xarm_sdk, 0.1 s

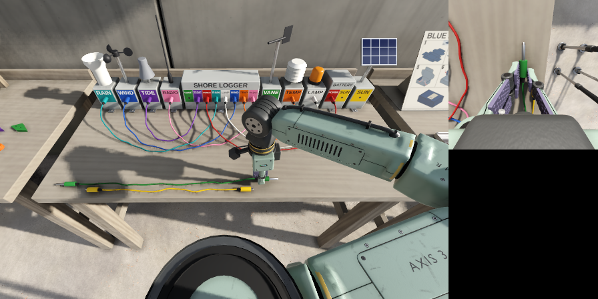R 560 -113 36, 0 -12 -99, -100 0 0, 13. Base. Head 0 50. Camera 233 0 564, 64 0 -77, 0 -100 0
arm.set_servo_cartesian([560.3, -113.2, 36.1, 180.0, -7.2, -89.8])
arm.set_gripper_position(95)
base.move(0.0, 0.0, 0.0)
head.move(-0.1, 50.4)

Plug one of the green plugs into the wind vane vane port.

arm.set_servo_cartesian([567.3, -115.2, 68.1, 180.0, -7.2, -82.3])
arm.set_gripper_position(0)
